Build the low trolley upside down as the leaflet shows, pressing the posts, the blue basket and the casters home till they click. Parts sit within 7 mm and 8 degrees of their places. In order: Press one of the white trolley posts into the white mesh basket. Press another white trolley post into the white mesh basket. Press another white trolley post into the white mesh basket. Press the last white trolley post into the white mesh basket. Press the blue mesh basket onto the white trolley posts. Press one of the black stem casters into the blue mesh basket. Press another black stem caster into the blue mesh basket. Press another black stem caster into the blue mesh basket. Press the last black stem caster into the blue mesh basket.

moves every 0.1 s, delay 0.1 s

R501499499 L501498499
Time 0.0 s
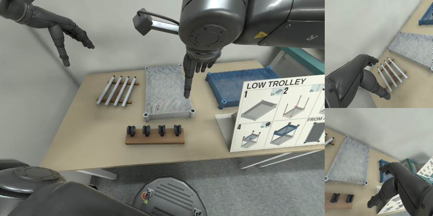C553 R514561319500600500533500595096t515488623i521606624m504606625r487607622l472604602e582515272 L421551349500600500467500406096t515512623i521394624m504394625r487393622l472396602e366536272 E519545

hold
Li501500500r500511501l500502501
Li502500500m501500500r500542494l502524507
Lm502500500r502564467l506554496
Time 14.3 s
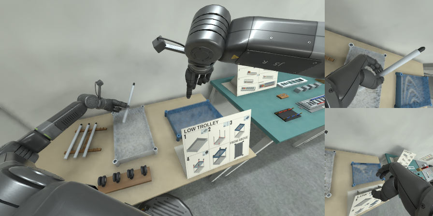C545 R521566337500600499534500594044t515517624i524577625m506576625r490540566l479539560e586522281 L442629384589543515539444427012t515466624i524440625m506440625r490458556l478458551e379593285 E519545

L526500539529491489500
L522504539528488492500
L518506539527485495500
L514507538525481497500
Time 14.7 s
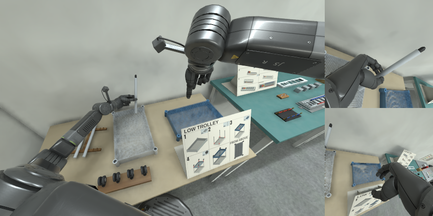C545 R521566337500600499534500594044t515517624i524577625m506576625r490540566l479539560e586522281 L452629403590518540544472415012t515466624i524440625m506440625r490458556l478458551e398613287 E519545

L511507535523478499500
L508509532521476501500
L506513528518476503500
L506519519511483502500
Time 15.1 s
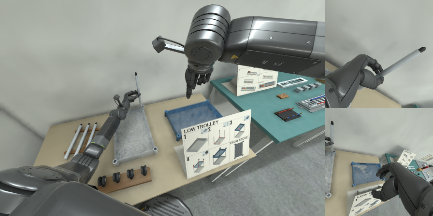C545 R521566337500600499534500594044t515517624i524577625m506576625r490540566l479539560e586522281 L454631417574503568568495426012t515466624i524440625m506440625r490458556l478458551e425626290 E519545

L505523509506490501500
L502519503
R499499498 L501511500
L501503499500499500500
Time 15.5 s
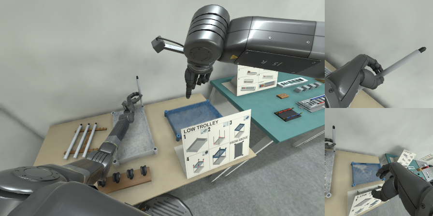C545 R521566337500600499534500594044t515517624i524577625m506576625r490540566l479539560e585522281 L455639420568499574574499432012t515466624i524440625m506440625r490458556l478458551e431625293 E519545

L502501499
hold
L501499499
hold
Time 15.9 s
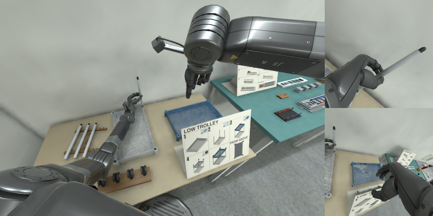C545 R521566337500600499534501594044t515517624i524577625m506576625r490540566l479539560e585522281 L455639420567500574574499433012t515466624i524440625m506440625r490458556l478458551e431625293 E519545

hold
hold
hold
L501498498
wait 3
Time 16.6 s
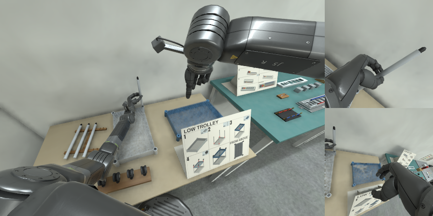C545 R521566337500600499534501594044t515517624i524577625m506576625r490540566l479539560e585522281 L455639420567500574574499433012t515466624i524440625m506440625r490458556l478458551e431626293 E519545

Lr500501503
hold
hold
Lr500501502
hold
Lr500502501
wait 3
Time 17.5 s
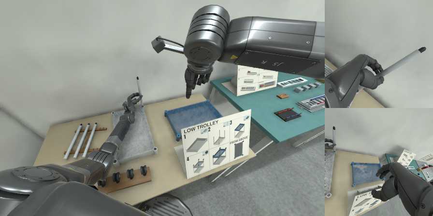C545 R521566337500600499534501594044t515517624i524577625m506576625r490540566l479539560e585522281 L455639420567500574574499433012t515466624i524440625m506440625r490461560l478459551e431626293 E519545

L500503499
L500507499
L500508500
L501505500
L500504499
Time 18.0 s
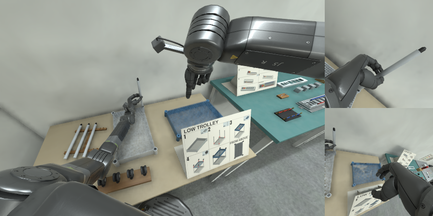C545 R521566337500600499534500594044t515517624i524577625m506576625r490540566l479539560e585522281 L455642420567500574574499433012t515466624i524440625m506440625r490461560l478459551e431625294 E519545

L500504498
L500502498
L501500499
hold
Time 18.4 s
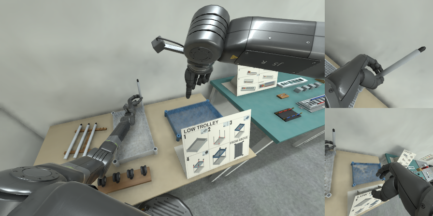C545 R521566337500600499534501594044t515517624i524577625m506576625r490540566l479539560e585522281 L455644420567499574574499433012t515466624i524440625m506440625r490461560l478459551e430624295 E519545

hold
hold
L501506499t502487496i499506498m500506497r500499505l501502507
L501514499t503474489i498513495m500513494r500498502l501502505
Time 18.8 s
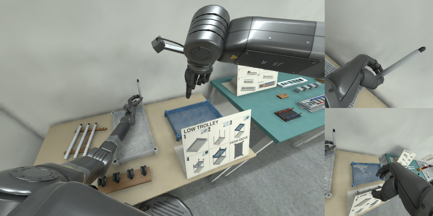C545 R521566337500600499534500594044t515517624i524577625m506576625r490540566l479539560e585522281 L455645420567499574574499433012t515467624i524440625m506440625r490461561l479459553e431624295 E519545

L500517499t505463481i497519492m499518491r500498499l500500502
L500514499r500500497l500500498
L500511499t505464482r500500497
L500514498499500501500r500500497l500499498
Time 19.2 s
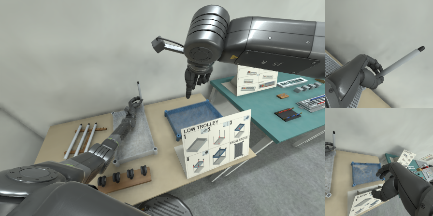C545 R521566337500600500534500594044t515517624i524577625m506576625r490540566l479539560e585522281 L455649421567498574574500433011t516465624i525440625m504440625r490460561l479460555e431622298 E519545

L500514497l500499498
L501512497
L500505498t501464482r500499498l500499498
L500500497
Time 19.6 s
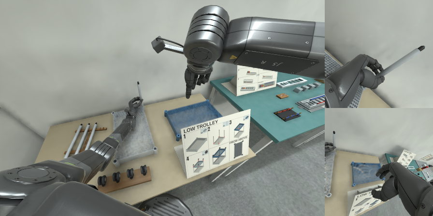C545 R521566337500600500534500594044t515517624i524577625m506576625r490540566l479539560e585522282 L455650421567498574574501433010t517465624i525440625m504440625r490459558l478459552e431621301 E519545

L500499498
L500500498r499499499
hold
hold
L500498499500500500500
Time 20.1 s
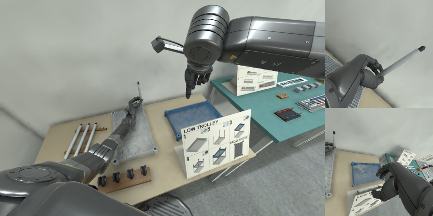C545 R521566337500600499534501594044t515517624i524577625m506576625r490540566l479539560e585522281 L455649420567499574574500433011t515465624i525440625m503440625r490458556l478458551e431622298 E519545

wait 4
Lt502464482i495520491m502518490r500499499
L501498499
hold
L501499499t501474489i500514494m497512494
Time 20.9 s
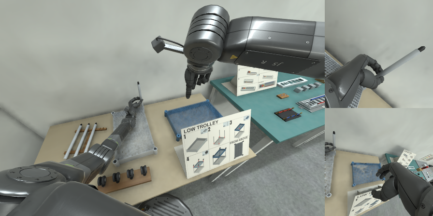C545 R521566337500600499534500594044t515517624i524577625m506576625r490540566l479539560e585522281 L455649420567499574574500433010t515466624i521440625m509440625r490457556l478458551e431622298 E519545

L501500498t500492498i501504499m497504499
L500501498t500501500i501499500m499499500
L500501498499500500500i500498500m499499500
L501501499t500501500i499498500m500498500
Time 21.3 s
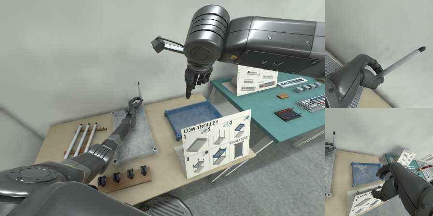C545 R521566337500600499534500594044t515517624i524577625m506576625r490540566l479539560e585522281 L455650420567499574574500433014t516468624i523439625m508439625r490457556l478458551e431622298 E519545

Lt500501500i499498500m500498500
Lt499506500i500494500m500494500r500501502l500501501
Lt499511500i501492500m499492500r500502504l501502503
L498498496t500508500i501494500r500502507l501502506
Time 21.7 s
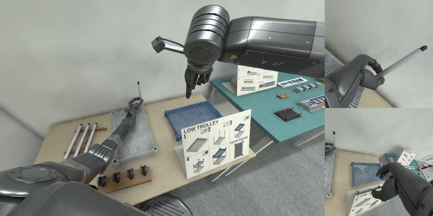C545 R521566337500600499534501594044t515517624i524577625m506576625r490540566l479539560e585522281 L455650420567500574574499433022t515471624i522434625m507434625r490458557l478459552e431622298 E519545

L489498486t500504500i501497500m499497500l500500504
L478498475498501500500l500501503
L468495469490503501500r500500502l500500502
L464491468481506502500r500500502
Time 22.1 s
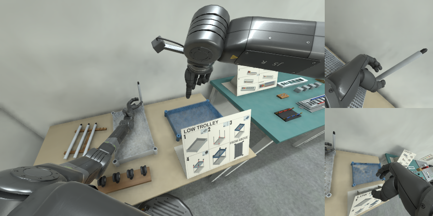C545 R521566337500600499534501594044t515517624i524577625m506576625r490540566l479539560e585522281 L449650414568502574574498432033t515477624i523430625m506430625r490460563l478460557e423626288 E519545

L464488469475507503500r500500502l501500502
L465488470472507504500r500500502e474500474
L465488470471504505500e472494483
L464489469471501506500l500500501
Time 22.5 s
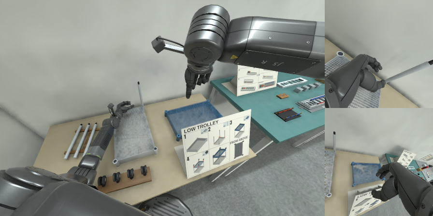C545 R521566337500600499534500594044t515517624i524577625m506576625r490540566l479539560e586522281 L435648403573528563569478431033t515477624i523430625m506430625r490460565l479461559e413627276 E519545

L463491467471499507500
L462493466471497508500
L461498465471495510500
L461504464472493512500
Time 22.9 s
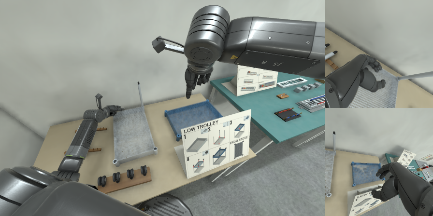C545 R521566337500600499534501594044t515517624i524577625m506576625r490540566l479539560e586522281 L420646389567557548573460445033t515477624i523430625m506430625r490460566l479461560e401621274 E519545

L461509463474491513500
L461514463475489515500
L460516463476488516500e481485500
L460517462477487517500e483486500
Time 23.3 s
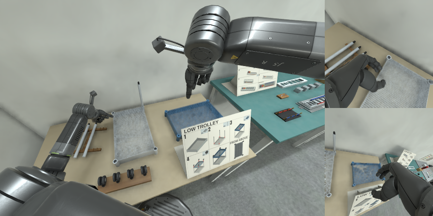C545 R521566337500600499534500594044t515517624i524577625m506576625r490540566l479539560e586522281 L404651375549581532586460469033t515477624i523430625m506430625r490460566l479461560e393616273 E519545

L460517462479487519500e486488499
L461518463481486520500e490491499
L462517464483486521500
L465516466485487520500
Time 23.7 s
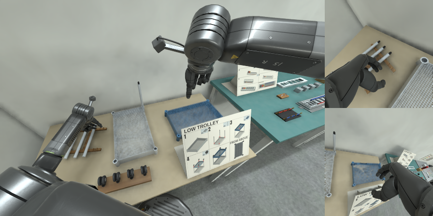C545 R521566337500600499534500594044t515517624i524577625m506576625r490540566l479539560e586522281 L387658359523596514597478494033t515477624i523430625m506430625r490460566l479461560e389612273 E519545

L473513473488490517500
L481509481492493512500
L490504490495496507500
L495501495498498504500
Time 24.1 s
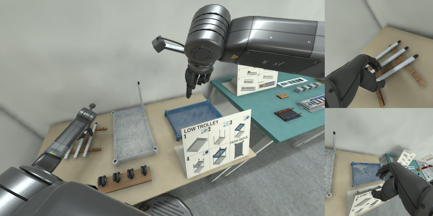C545 R521566337500600499534500594044t515517624i524577625m506576625r490540566l479539560e586522281 L376663350502600502600498508033t515477624i523430625m506430625r490460566l479461560e388611272 E519545

L499500498499499502500
hold
hold
hold
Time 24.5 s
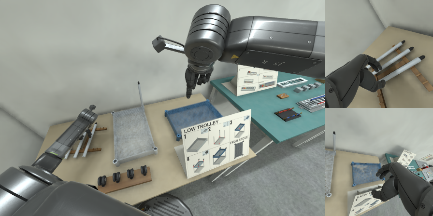C545 R521566337500600499534500594044t515517624i524577625m506576625r490540566l479539560e586522281 L375664349499600500600501510033t515477624i523430625m506430625r490460566l479461560e388611273 E519545

hold
hold
L501499500
hold
L501499500
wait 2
L501513500500500499500t500497500i500503500m500504500
L501526500i500501500m500502500
L501530500t501492499i500504500m500504499r500500499l500500499
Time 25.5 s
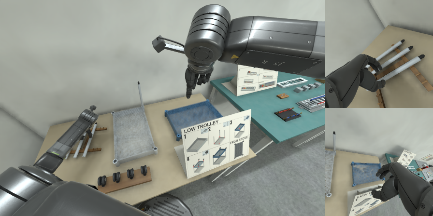C545 R521566337500600500534500594044t515517624i524577625m506576625r490540566l479539560e586522281 L375667349500600500600500510030t515476624i523431625m506431625r490460566l479461560e389612273 E519545

L500523500t500497500m500502500r500500501l501500500
L500514500t500495499i500503499m500504499r500500499l500500499
L501508499t499501500i500501500m500501500r500500501l500500501
hold
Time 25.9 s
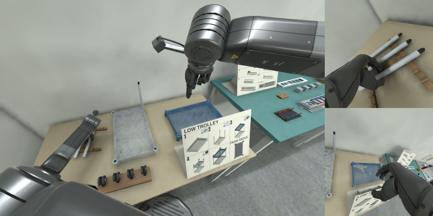C545 R521566337500600499534500594044t515517624i524577625m506576625r490540566l479539560e586522281 L375676349500600500600500510020t515470624i523435625m506435625r490460565l478461559e392615273 E519545

Lt500502501
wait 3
Lt500494500i500505500m500504500
hold
Lt500494500i500505500m500504500
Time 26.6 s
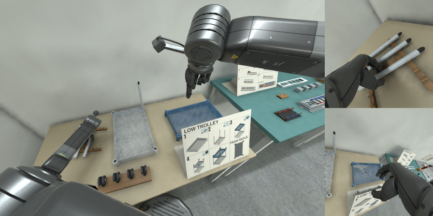C545 R521566337500600499534500594044t515517624i524577625m506576625r490540566l479539560e586522281 L375676349500600500600500510016t515469625i523438625m506437625r490460566l478461560e392615273 E519545

Lt500495500i500505500m500504500
Lt500496499i500502500m500501500
Lt501490496i500504498m500503498r500500498l501500498
Lt501484494i499507497m500506497r500500497
Lt501483494i499508497m499508497l501500497
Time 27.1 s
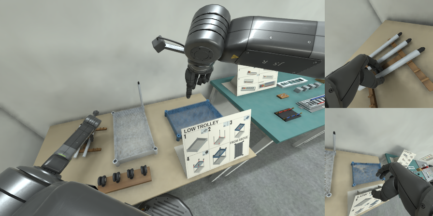C545 R521566337500600499534500594044t515517624i524577625m506576625r490540566l479539560e586522281 L375676349500600500600500510014t515467625i524439626m506438625r490460566l478461560e392615273 E519545

Li498509497m499508497r500500497l501500497
L500496500r500500497
L500483499t502484495r500500497l500500498e493493499
L501469500501501500500r500500497l500500498e488489498
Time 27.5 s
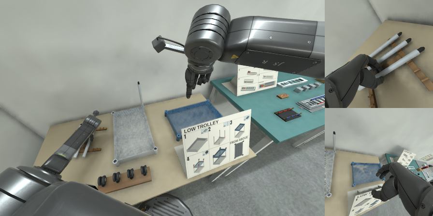C545 R521566337500600499534500594044t515517624i524577625m506576625r490540566l479539560e586522281 L375676349500600500600500510012t515466624i523439625m506439625r490460562l479461556e392614273 E519545

L505458503502504497500e485486497
L510455507503508493500r500499497l500499498
L516460513505514488500
L521470518507519484500r500499498l500499498
